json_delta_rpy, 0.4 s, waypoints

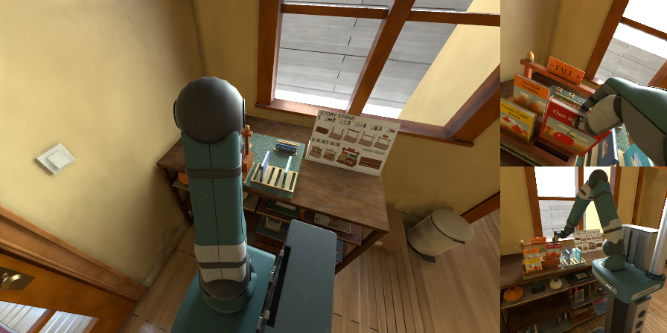R 278 -488 274, 39 -24 -89, -2 -97 25, 2, tips 15 34 124, 16 58 126, 6 45 63. Base. Head -70 47. Camera -33 98 843, 23 -64 -73, -94 -34 0

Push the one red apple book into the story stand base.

{"arm": {"position": {"x": 2.6, "y": 0.2, "z": -81.3}, "rotation": {"roll": -11.8, "pitch": -7.5, "yaw": -0.7}, "grip": 0.00, "thumb": {"thumb_x": 1.8, "thumb_y": 14.2, "thumb_z": -4.4}, "index": {"index_x": 2.1, "index_y": -15.1, "index_z": -5.4}, "middle": {"middle_x": 0.0, "middle_y": 0.1, "middle_z": 0.0}}, "base": {"forward": 0.3, "left": 0.0, "turn_left": 0.0}}
